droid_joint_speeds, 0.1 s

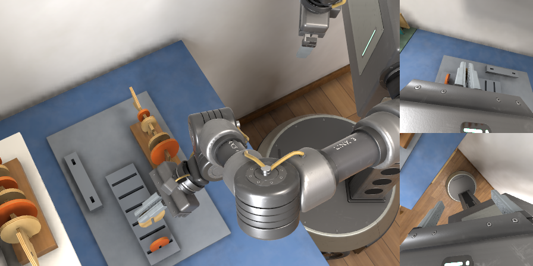R joints 153 -14 -93 101 -67 61 -146, 274 62 388, 1 -23 -97, -9 -97 23, 110. L joints 109 35 -131 117 -77 -51 25, 606 386 156, 72 39 -57, 48 -88 0, 6. Torso joints 721. Base. Camera 495 737 1277, -1 -44 -90, -100 0 1

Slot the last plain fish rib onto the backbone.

[-0.01, 0.00, 0.02, 0.01, 0.00, -0.01, 0.03, 0.00, 0.56, -0.66, -0.42, 0.34, -0.02, 0.53, 0.81, 1.00, 0.005, 0.000, 0.000, 0.00]
